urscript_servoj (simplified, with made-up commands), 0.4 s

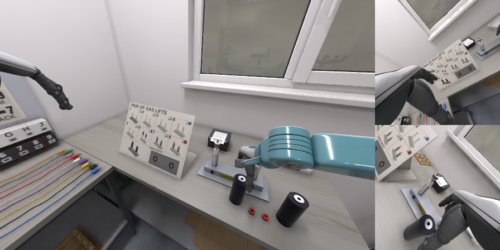R joints 118 37 -100 117 -118 74 -100, 550 -109 148, 0 0 -100, 99 10 0, 70, tips 15 -11 123, 16 105 124, 6 43 74. L joints 156 79 -81 118 104 -109 41, 380 364 398, 0 0 -100, -100 0 0, 96, tips 15 12 123, 21 -106 124, 4 -106 125. Torso joints 172. Base. Head 12 29. Camera 219 18 500, 86 18 -48, 21 -98 0
right: servoj([2.0558, 0.6484, -1.7438, 2.0395, -2.0650, 1.3001, -1.7516])
right: rq_move(68)
right: set_thumb([0.015, -0.011, 0.123])
right: set_index([0.016, 0.105, 0.124])
right: set_middle([0.006, 0.043, 0.074])
left: servoj([2.7302, 1.3812, -1.4184, 2.0597, 1.8107, -1.8982, 0.7222])
left: rq_move(0)
left: set_thumb([0.015, 0.012, 0.123])
left: set_index([0.021, -0.106, 0.124])
left: set_middle([0.004, -0.106, 0.125])
set_torso([0.172])
set_base([0.000, 0.000, 0.0000])
set_head([0.2075, 0.5038])

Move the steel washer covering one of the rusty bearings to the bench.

right: servoj([2.1152, 0.4595, -1.6659, 1.7033, -1.9128, 1.3111, -1.9337])
right: rq_move(146)
right: set_thumb([0.015, 0.011, 0.114])
right: set_index([0.015, 0.086, 0.119])
